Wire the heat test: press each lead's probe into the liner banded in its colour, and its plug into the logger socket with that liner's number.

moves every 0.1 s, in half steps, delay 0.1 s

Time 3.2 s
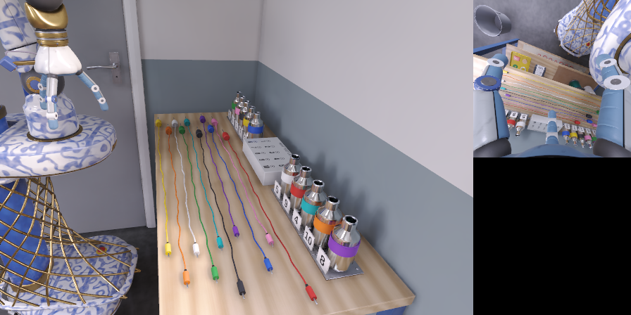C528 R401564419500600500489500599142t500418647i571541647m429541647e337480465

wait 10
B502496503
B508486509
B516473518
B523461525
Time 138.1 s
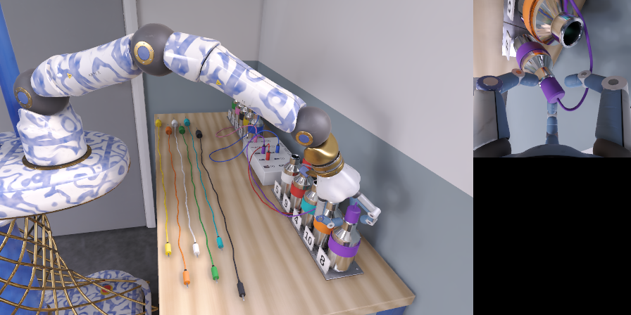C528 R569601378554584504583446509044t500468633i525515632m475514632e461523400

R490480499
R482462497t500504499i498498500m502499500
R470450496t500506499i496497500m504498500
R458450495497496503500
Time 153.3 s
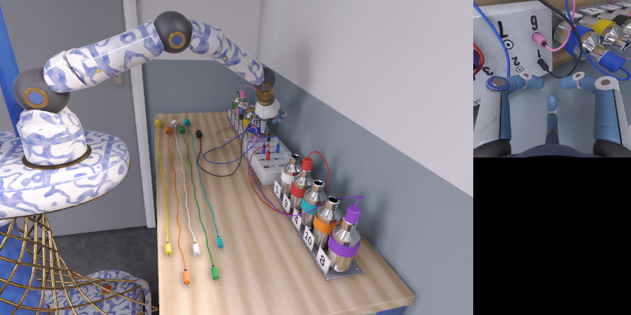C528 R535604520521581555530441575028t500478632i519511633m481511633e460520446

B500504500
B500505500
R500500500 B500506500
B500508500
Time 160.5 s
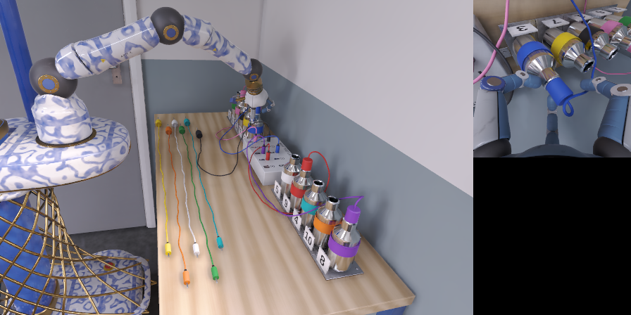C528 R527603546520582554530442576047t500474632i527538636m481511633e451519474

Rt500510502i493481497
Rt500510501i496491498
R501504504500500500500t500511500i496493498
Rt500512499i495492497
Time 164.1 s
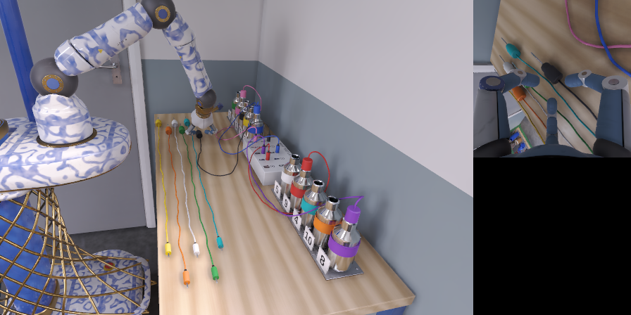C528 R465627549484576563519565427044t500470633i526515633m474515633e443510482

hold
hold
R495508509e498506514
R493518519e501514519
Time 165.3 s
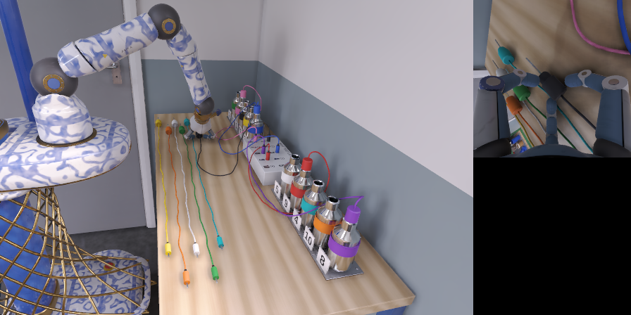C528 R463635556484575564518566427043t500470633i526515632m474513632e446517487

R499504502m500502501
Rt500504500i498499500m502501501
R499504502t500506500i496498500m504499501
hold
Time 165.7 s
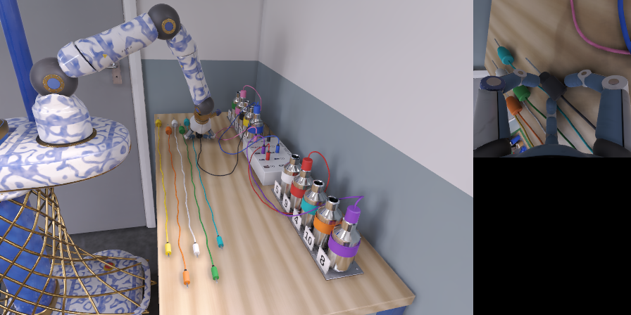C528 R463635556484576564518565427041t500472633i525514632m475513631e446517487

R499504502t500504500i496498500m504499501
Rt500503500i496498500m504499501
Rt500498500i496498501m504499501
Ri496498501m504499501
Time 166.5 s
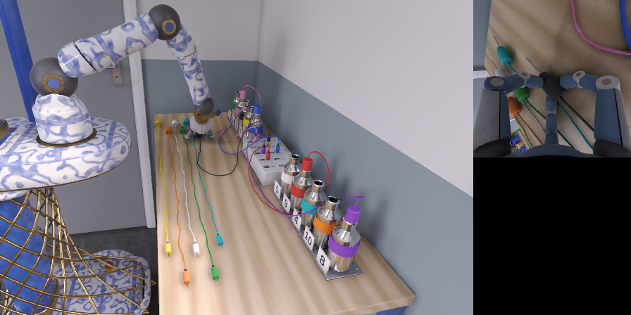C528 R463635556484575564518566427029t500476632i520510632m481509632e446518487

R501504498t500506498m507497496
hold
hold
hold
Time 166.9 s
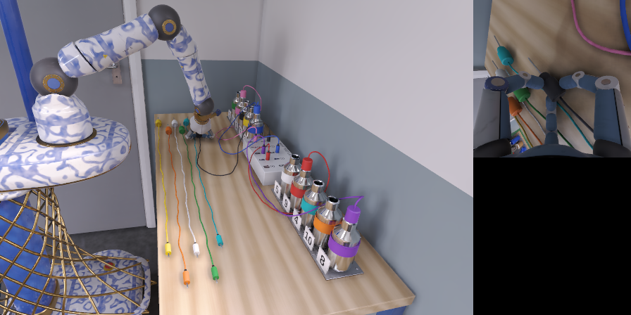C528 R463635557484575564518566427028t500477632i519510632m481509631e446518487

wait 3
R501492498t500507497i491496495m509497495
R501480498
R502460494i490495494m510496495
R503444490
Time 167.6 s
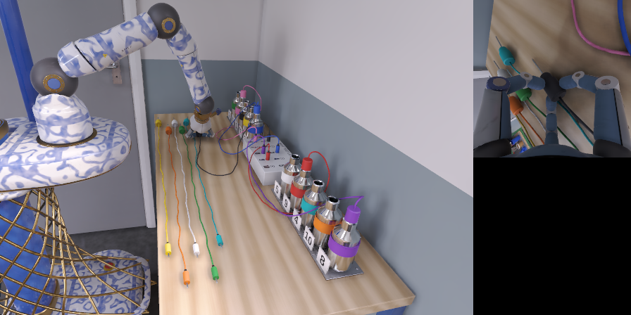C528 R463633556484575564518566427026t500479631i519510632m482509631e445516487

R507430489
R511422490499496498500
R513428497495484486500
R517438507492470475500
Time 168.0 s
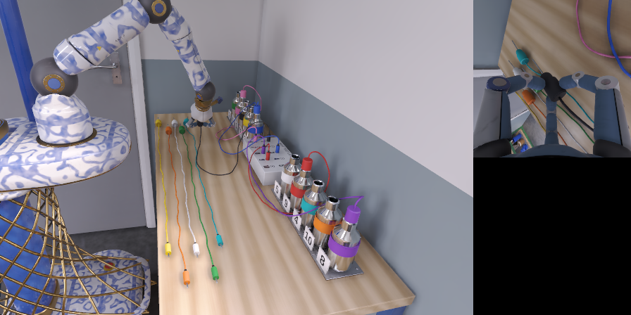C528 R465619554485576563520565427026t500479632i519510631m482509631e439505484

R521442516492462469500
R524442519493460465500
R526442519493460465500i490497495
R526444519490460466500
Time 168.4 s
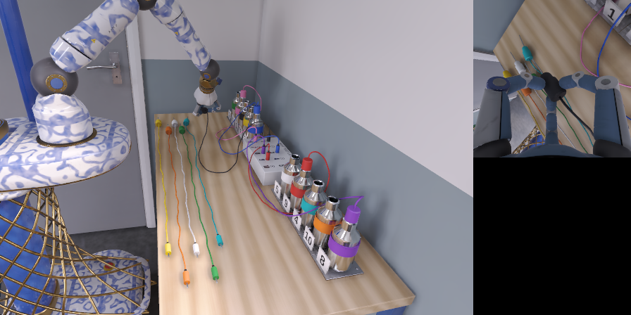C528 R469605556487582555552553433026t500479632i519510631m482509631e430498487

R525442521490460466500
R523442521491460464500
R525442521493460465500
R525444521493460465500
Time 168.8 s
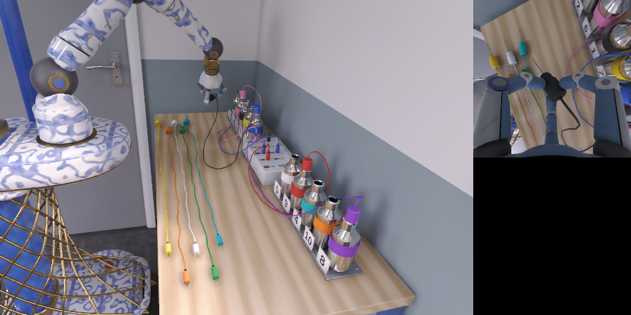C528 R475593561494589546581531451026t500479631i519510632m482509631e424494490

R530450520491462464500
R531454523490462466500
R534460526492460467500
R538466527493460465500
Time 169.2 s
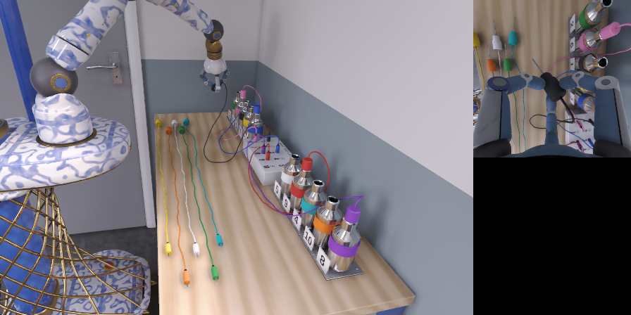C528 R482581565505592540597504477026t500479631i519510632m482509631e420493493

R542472528493460465500
R546478531493460465500
R549484534493462465500
R551488534493462465500
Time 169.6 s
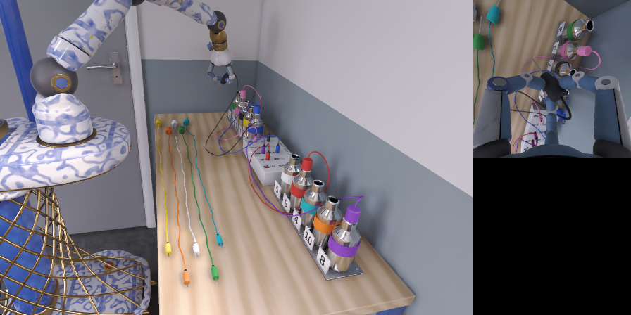C528 R491575571517591537597478509026t500479631i519510632m482509631e422497496

R551494532493460465500
R554500529493460465500
R553508525493462465500i489497495m510497495
R551516520493462465500
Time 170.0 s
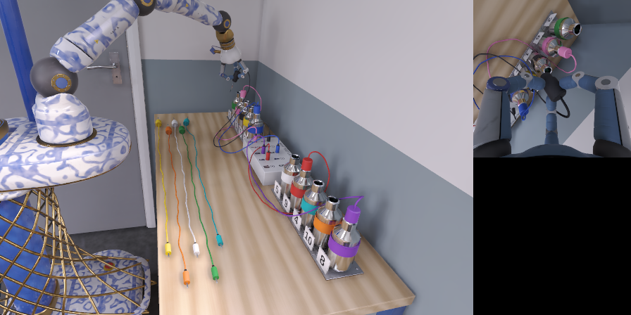C528 R503573579529587539581456539026t500479631i519510632m482509631e426504500

R546522514494466467500
R539524510495472472500
R525520507497480481500
R515510504499488489500
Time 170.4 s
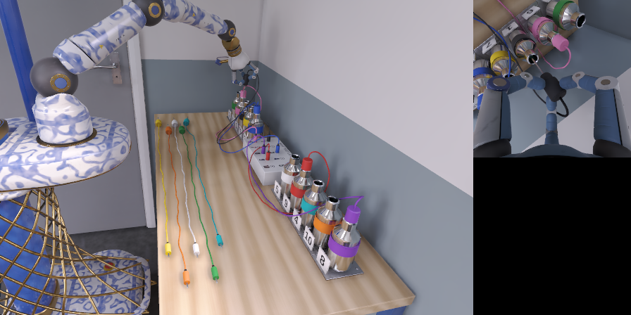C528 R514578582539582543556442560026t500479631i519510632m482509631e431510501

R508504500499494496500
R502500501501498498500t500506497i489494494m510495495
hold
hold
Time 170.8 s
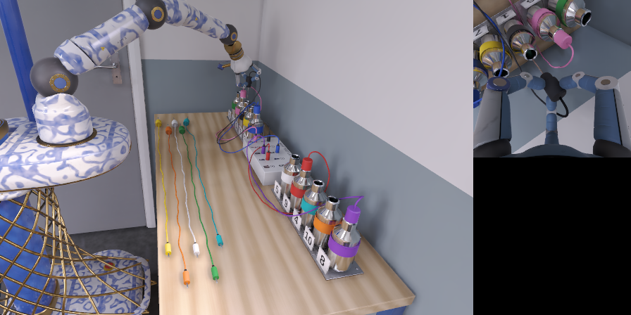C528 R516579583540580544549440564026t500480631i519510632m482509631e433512501

R501516498502500501500
R501532496506500502500
R501538498
R501536498
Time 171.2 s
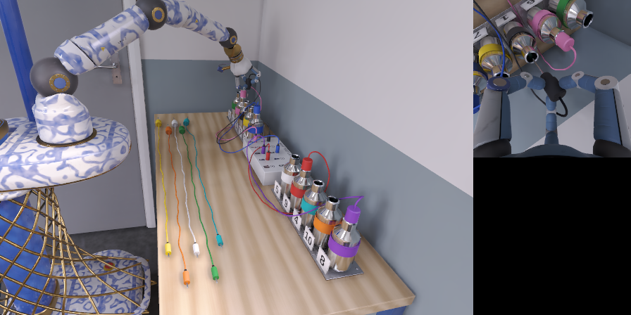C528 R516583583540579546549439562025t500479632i519510632m482509631e433513500

R498536499
R498532499
R500528500
R498528499
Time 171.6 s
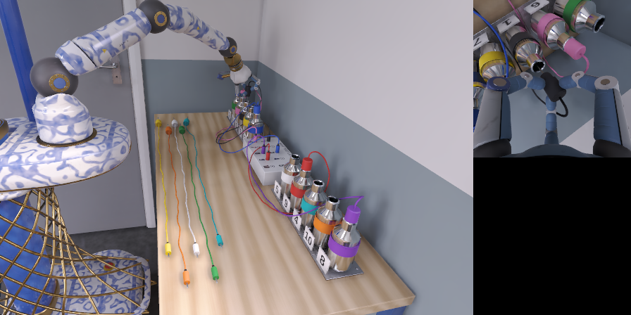C528 R516590583540579547549438562025t500480631i519510632m482509632e435515501

R500520500
hold
hold
hold
R500504500t500503499i492495496m509496496
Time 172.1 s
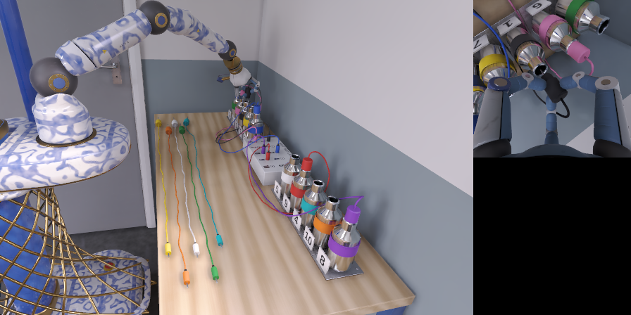C528 R516592583540579547549438562025t500481631i519511632m481509632e435516501

R500498500t500501500i497498499m503499499
Rt500499500i500501500m500501500
Rt500499499i500501500m499501500
R501498502495500503500t500498499i501501499
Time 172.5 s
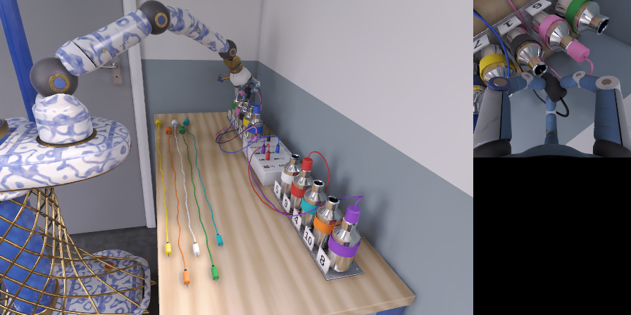C528 R516592583540579547549439562027t500480631i520511632m480509632e435516501

R505494503492500506500t500497500i501501500m499501500
R505492503492500506500t500495501i504503500m496503500
R503492503492500506500t500495501i504503500m495504500
R502494501t500495501m497504500
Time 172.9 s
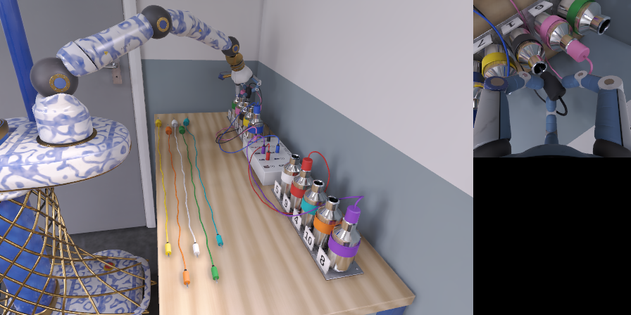C528 R517591583537583542551444565034t500476631i523513632m478511632e436519503

Rt500497501i501501500m499502500
hold
Rt500506500i496498500m504498500
Rt500506500
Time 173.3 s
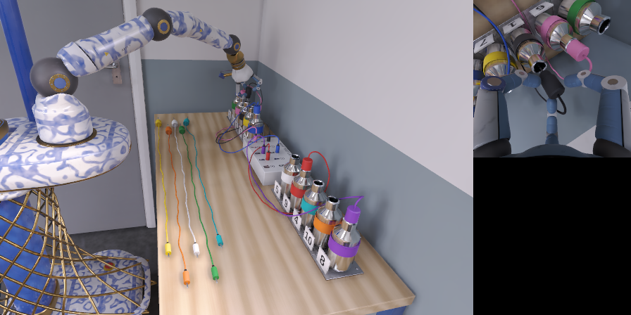C528 R517591583536584541552445566040t500472632i525514632m476514632e436521504

Rm504498500
Rt500498500i496498500m504498500
Ri496498500m504498500
Ri501500500m504498500
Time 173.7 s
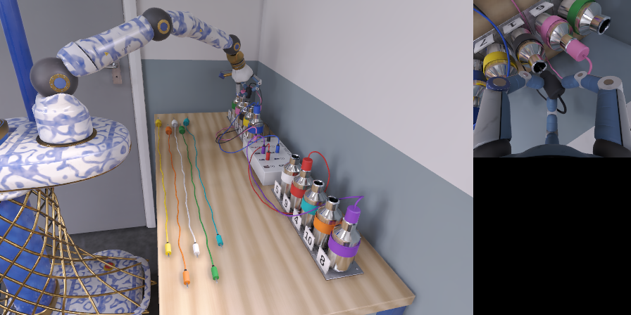C528 R517591583536584541552445566031t500477632i521512632m480511632e436521504

Rt500505498i494496496m506497496
R500500500t500515492i482490487m518490486
Rt500522486i472484476m526485475
Rt500523484i471484473m528484473
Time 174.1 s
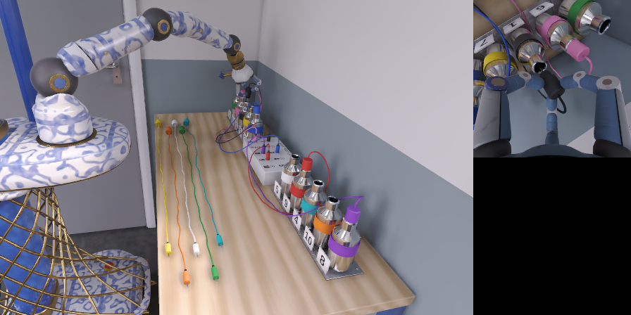C528 R517591583536584541552446566027t500478631i520511631m483509631e436521504

R501498502500500500500i471484474m527485475
R501498502t500523485m528485475
Rt500523484i471484474
Rt500524484m528485474
hold
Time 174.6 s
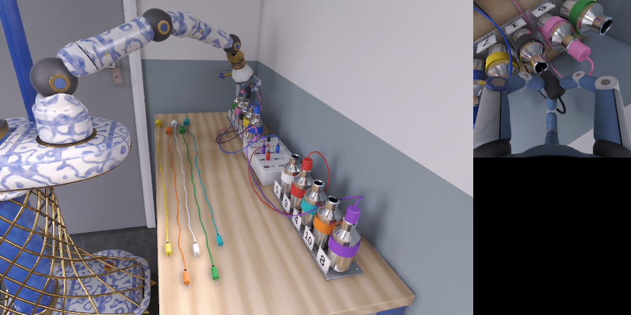C528 R517591583535585540552447566026t500478631i519510631m483509631e436521504

hold
R501508504
R501518504
R501528504
R501534504
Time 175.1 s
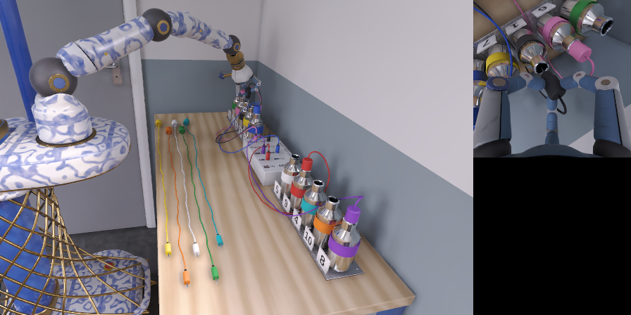C528 R517592582535584541552446566026t500480631i519512631m483510631e436521504

R501542504
R503538505
R503536505
R503536505
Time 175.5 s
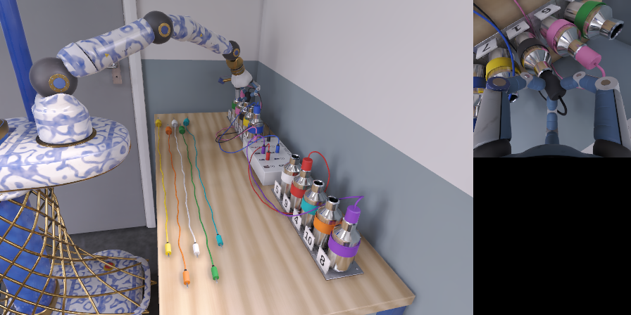C528 R516597583535584541552446566026t500480630i519512631m483510631e437523504

R503540505
R503534505
R505530505t500520488i470482474m529483473
hold
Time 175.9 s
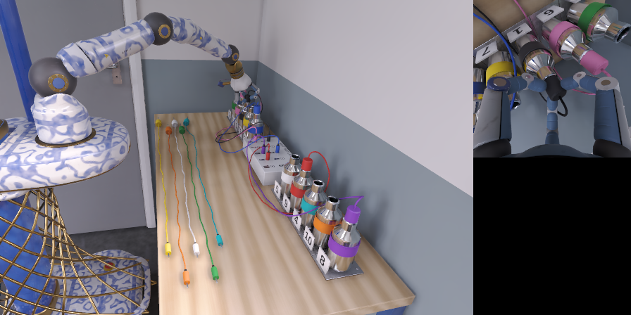C528 R516600582536584541552445566025t500482628i519512631m483511631e437524505

hold
R505516505
R505504505t500515492i476485482m524486481
R505502505t500505497i490494495m510495495
R505502505t500500499i499500500m501500500
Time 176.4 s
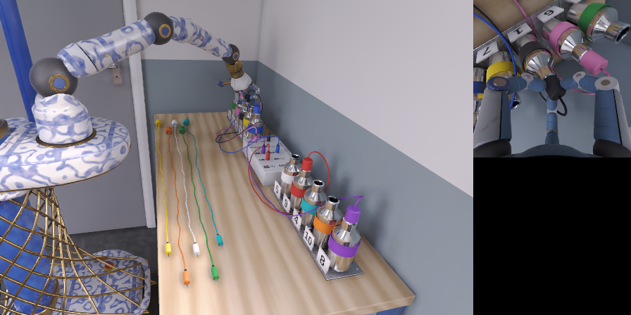C528 R516600582535584541552446566025t500481629i519511631m483509632e437524504

Rt500500499i500501500m500502500
Rt500499499i500502500m499502500
Rt500498500i501502500m499502500
Rt500494502i504503500m495504500
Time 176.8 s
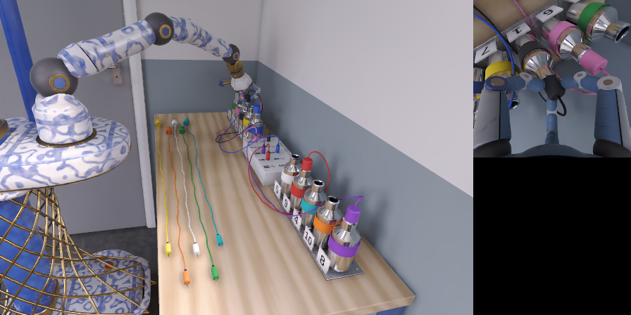C528 R516600583535584541552446566028t500479628i521512632m481511632e437524505

Rt500492504i505503500m493504500
Rt500492504i504502500m495503500
Rt500496502i502500500
Rt500499501
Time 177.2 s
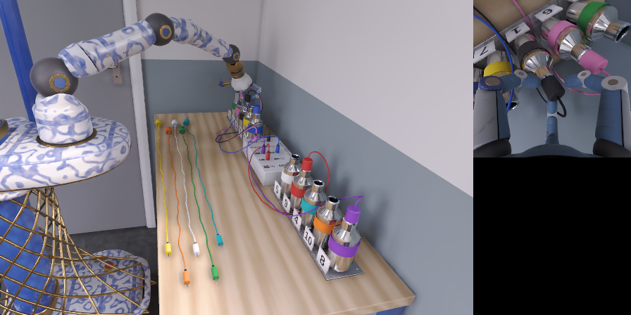C528 R517600583535584541552446566042t500471632i525515632m475514632e437524505

hold
R498496499
R494480492
R488460484t500504500i498499500m502499500
R483448473t500506500i496498500m504498500
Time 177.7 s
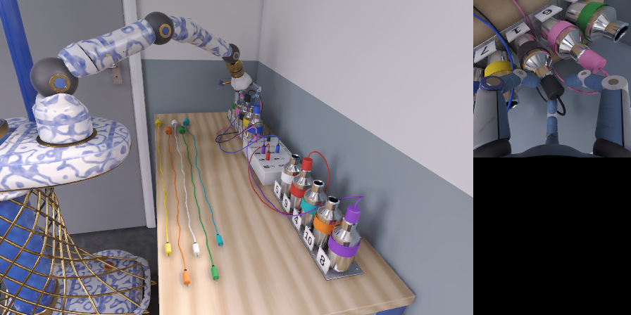C528 R516598583536584541552446566042t500471632i525515632m475514632e437522504

R480448457498498501500
R483466431489494503500i496498500m504498500
R484490405480488505500t500498500i500500501m500499500
R486506389478484506500t500504498i492495496m508495496
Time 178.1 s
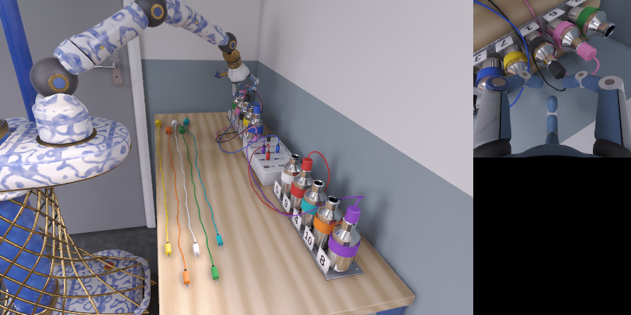C528 R512589572534585539551448569033t500477632i522513632m479513632e433509497

R487514378476484506500t500500501i499499500m501499500
R486516376476486506500t500504498i493496496m507496497
R486516376475486508500t500512494i484491490m515491490
R488518377473484507500t500502499i498499500m502499500e493476465
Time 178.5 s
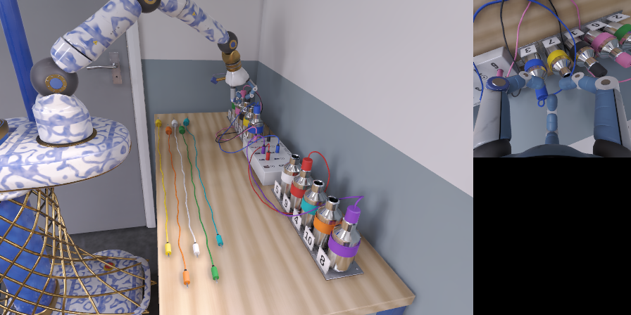C528 R509591546528592528544462581026t500478632i518510631m483510631e433499486

R488520375473484507500t500497503i505503504m494503504
R486518376473484507500
R488516375474484505500
R486518374476486506500
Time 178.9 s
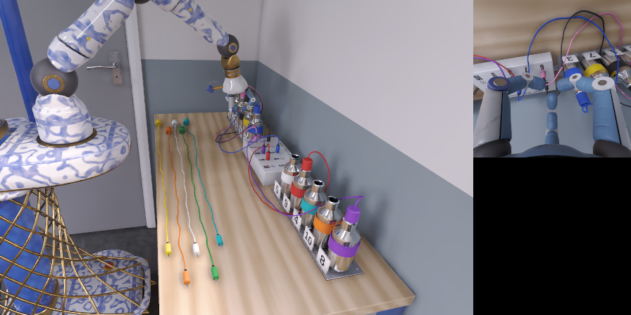C528 R506595519521597513535480592023t500479632i516509631m484509631e431494477

R486518376475486508500
R488518377473486507500
R488518377474484505500
R488518377476484506500
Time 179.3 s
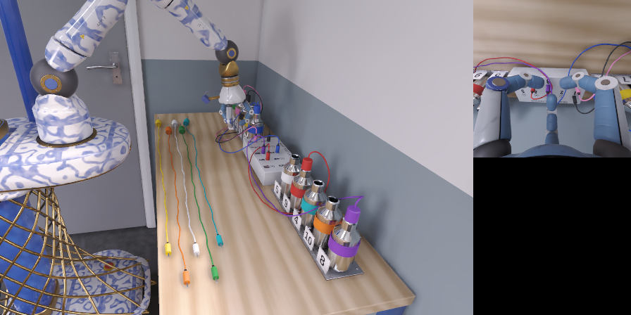C528 R502599491516599497525499597028t500478633i519511632m481511633e430490470

R486518374476486506500
R486518376474486505500
R487518378474484505500
R488518377474484505500
